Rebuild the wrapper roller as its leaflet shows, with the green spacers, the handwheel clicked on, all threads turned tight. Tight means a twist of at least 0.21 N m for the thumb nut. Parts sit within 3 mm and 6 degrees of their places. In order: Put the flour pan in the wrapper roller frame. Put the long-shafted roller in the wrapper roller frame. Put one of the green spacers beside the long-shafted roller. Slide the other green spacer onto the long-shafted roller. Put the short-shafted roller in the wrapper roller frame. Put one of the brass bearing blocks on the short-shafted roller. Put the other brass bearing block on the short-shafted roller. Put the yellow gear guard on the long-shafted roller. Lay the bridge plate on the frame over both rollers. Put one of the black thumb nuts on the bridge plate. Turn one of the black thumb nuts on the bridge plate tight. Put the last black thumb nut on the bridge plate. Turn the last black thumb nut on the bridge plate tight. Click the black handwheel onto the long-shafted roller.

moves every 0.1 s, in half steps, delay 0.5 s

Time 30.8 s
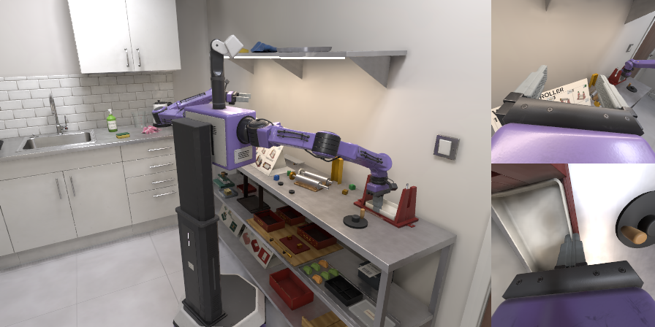C519 R644670563504600493411501454002e574582529 L505565729599507489488507401094e375586708

R494436497
R483412493
R463406481491498496500
R440414470474498489500
R414436470457496478505
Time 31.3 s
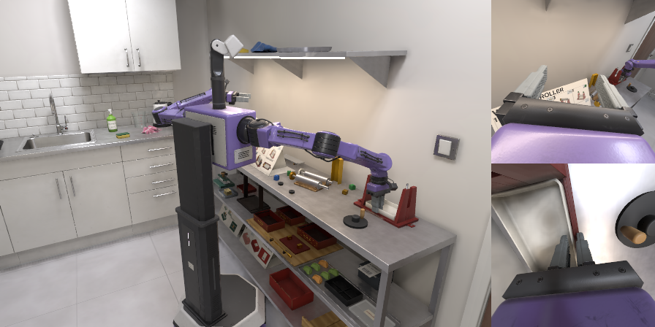C519 R644669562504600493411500454017e573582529 L505565729599507489488507401094e375586708

R395458476443496469500
R383476506447494470516
R379486548460492476500
R381492590480492488514
R388498619496490499500
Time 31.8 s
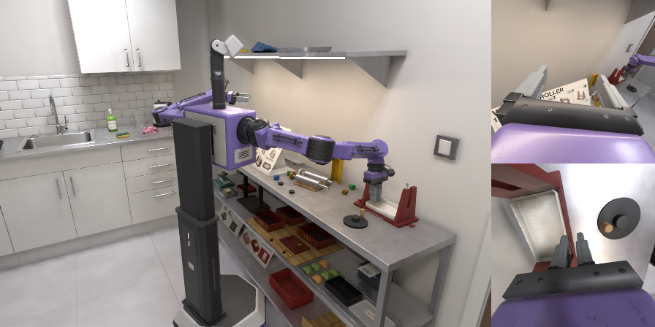C519 R638653560508599486412500452017e567584521 L505565729599507488488507401094e375586708

R393502634507490507508
R396504641512490510500
R396504643516490513500
R395504645517490516500
R401508648519490516500e569474597
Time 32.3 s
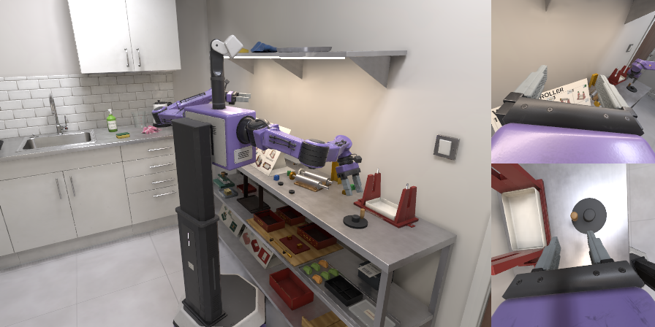C519 R615649566524589461415501448053e560586515 L505565729599507489488507401094e375586708

R410512654519490516500
R425518661517490516500
R440522666515490515500
R456526667514490513500
R467530663514490511500
